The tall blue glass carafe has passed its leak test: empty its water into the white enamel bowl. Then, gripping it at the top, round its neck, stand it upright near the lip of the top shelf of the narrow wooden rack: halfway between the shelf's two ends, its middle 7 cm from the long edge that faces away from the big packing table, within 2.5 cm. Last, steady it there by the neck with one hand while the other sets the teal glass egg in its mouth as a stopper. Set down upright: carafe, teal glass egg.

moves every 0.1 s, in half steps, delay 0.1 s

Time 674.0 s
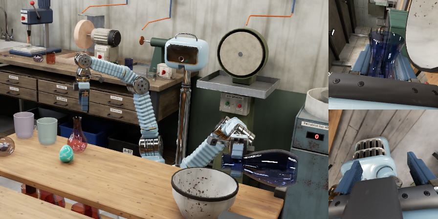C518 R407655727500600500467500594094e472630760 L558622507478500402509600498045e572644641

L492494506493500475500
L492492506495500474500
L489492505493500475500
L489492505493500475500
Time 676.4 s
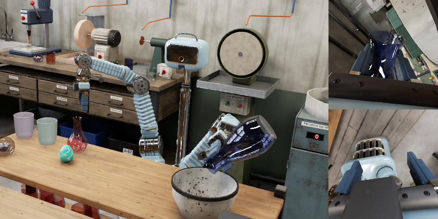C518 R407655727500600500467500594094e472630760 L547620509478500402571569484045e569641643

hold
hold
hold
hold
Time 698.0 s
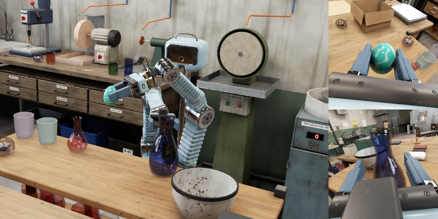C518 R508623585508486401400500492082e491636722 L457597581415534459457501590046e544630653

hold
hold
R502496488
R503494471
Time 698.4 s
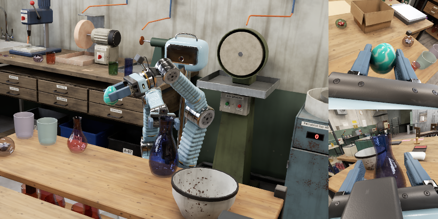C518 R508623585508486401400500492082e491636722 L457597581415534459457501590046e544630653

R505492450
R505490441
R507490440
R506490447
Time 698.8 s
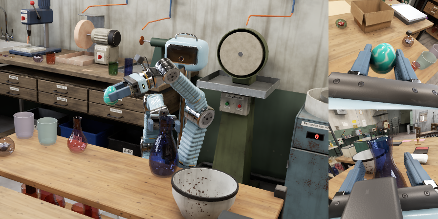C518 R508622574508486401400500492082e494641713 L457597581415534459457501590046e544630653

R504490459
R504490470
R504492485
hold
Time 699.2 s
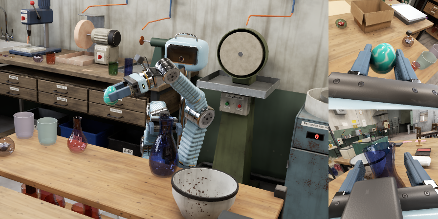C518 R509620566508486401400500492082e498650701 L457597581415534459457501590046e544630653

R501496502
hold
hold
hold
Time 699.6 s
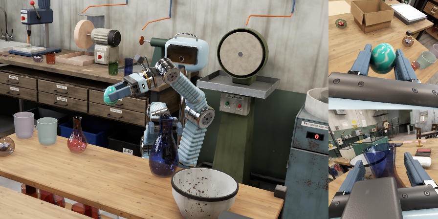C518 R509620566508486401400500492082e498650701 L457597581415534459457501590046e544630653

R502498504499500498460
R502498504499500498460
R502496504500500500460
R500496504500500500460
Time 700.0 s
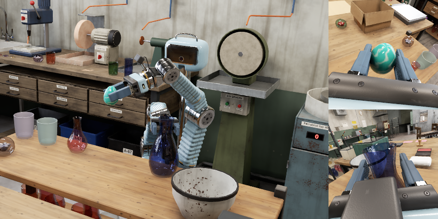C518 R509620566508486401400501492058e498650701 L457597581415534459457501590046e544630653

R502496504500500500460
R502498504500500500490
R500492504499500503490
R496484506498500501490
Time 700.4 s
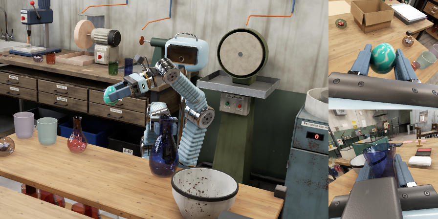C518 R509620566508486401400501492045e499650701 L457597581415534459457501590046e544630653

R485480511498502501500
R469482520500506500500
R453488527500508500500
R442492533500510500500
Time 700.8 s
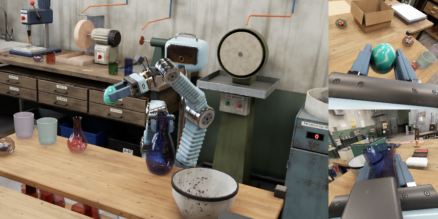C518 R504618568505486401400500495045e497647704 L457597581415534460457501590046e544630653

R431492536498510501500 L508494503500498500500
R430494539500510500500 L518490501500494500500
R428494535499512498500 L532486499500492500500
R435494532500510500500 L543484499500490500500
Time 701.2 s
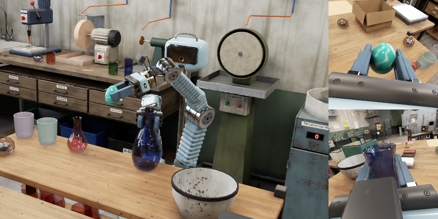C518 R492618574499486401400500501045e492642710 L459597581416534458455500589046e544630654

R442494527500510500500 L551482502500488500500
R449494524500508500500 L553486506500484500500
R459498520499508498500 L548492510500484500500
R468502516 L540498513500486500500
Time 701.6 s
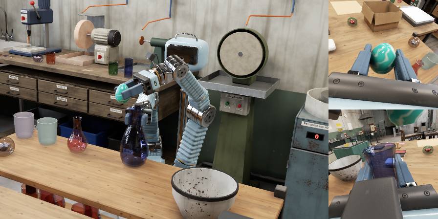C518 R480618579493486401400500507045e488639716 L469595581420534450447500585046e546630658

R481506512498504501500 L528502514500488500500
R492508508 L520506515500490500500
R498506505 L511506515500492500500
R501502502
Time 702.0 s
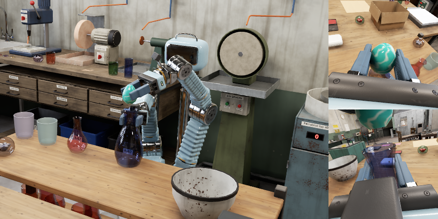C518 R477620581491485402400500510045e486638718 L473596583424534444441500581046e548630665

hold
hold
hold
R502494504
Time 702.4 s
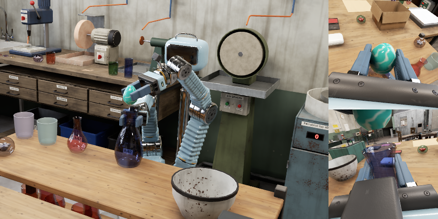C518 R477620581490486402400500510045e486638718 L474597584425534444440500580046e549630667

hold
hold
hold
R502494504500500500517 L503500503
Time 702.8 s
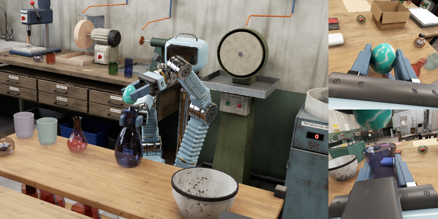C518 R477620581491486401400500510045e486638718 L474597584425534444440500580046e549630667

R502496504 L503504503
L503510503
L503512503
L503512503
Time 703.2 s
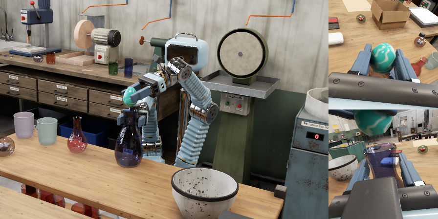C518 R477620581490486401400500510062e486638718 L474599584425534444440500580046e549631668

R501498502 L503510503
L502508504
L502504504
L502502504
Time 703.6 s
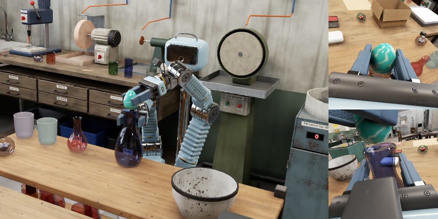C518 R477620581490486401400500510062e486638718 L474601584425534444440500580046e551631670

hold
hold
hold
R502496504500500500460
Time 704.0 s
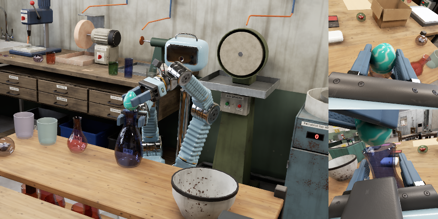C518 R477620581491486401400500510062e486638718 L474602584425534444440500580046e551631670

R502496504500500500460
R502496504500500500460
R501496502500500500490
R501496502500500500490
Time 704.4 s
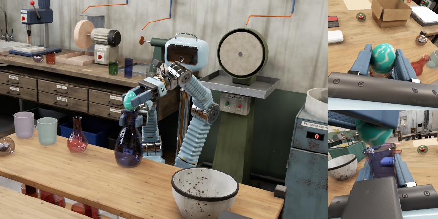C518 R477620581491486401400500510044e486638718 L474602584425534444440500580046e551631670

R501496502497500499490
hold
hold
hold
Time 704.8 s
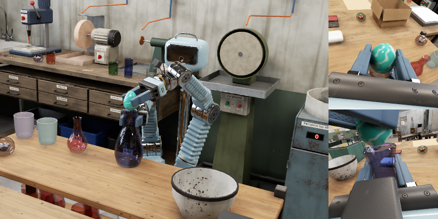C518 R476620581490486401400500510044e486638718 L474602584425534444440500580046e551631670

R501496502499500498500
hold
hold
hold
